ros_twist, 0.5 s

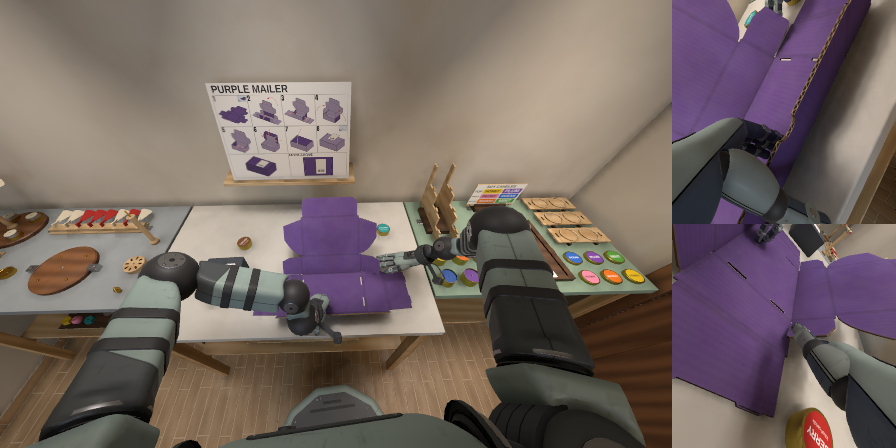R 502 -277 11, 1 1 -100, 41 91 1, 24, tips 47 87 63, 21 118 84, 4 129 86, -15 122 82. L 374 7 21, -12 5 -99, -92 37 13, 80, tips 13 7 104, 18 -86 105, 3 -85 106, -10 -86 102. Base. Camera 128 -9 725, 66 -8 -75, -11 -99 0

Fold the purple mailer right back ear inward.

right_twist: {linear: {x: -0.058, y: 0.066, z: 0.014}, angular: {x: 0.26, y: -0.10, z: 0.30}}
right_gripper: {position: 0.025}
right_thumb: {thumb_x: 0.000, thumb_y: 0.000, thumb_z: 0.000}
right_index: {index_x: 0.001, index_y: 0.001, index_z: -0.005}
right_middle: {middle_x: 0.000, middle_y: 0.000, middle_z: 0.000}
right_ring: {ring_x: 0.000, ring_y: 0.000, ring_z: 0.000}
left_twist: {linear: {x: 0.000, y: -0.001, z: 0.000}, angular: {x: 0.00, y: 0.00, z: 0.00}}
left_gripper: {position: 0.081}
left_thumb: {thumb_x: 0.000, thumb_y: 0.000, thumb_z: 0.000}
left_index: {index_x: 0.000, index_y: 0.000, index_z: 0.000}
left_middle: {middle_x: -0.001, middle_y: -0.001, middle_z: -0.002}
left_ring: {ring_x: 0.000, ring_y: 0.000, ring_z: 0.000}
cmd_vel: {linear: {x: 0.000, y: 0.000}, angular: {z: 0.000}}
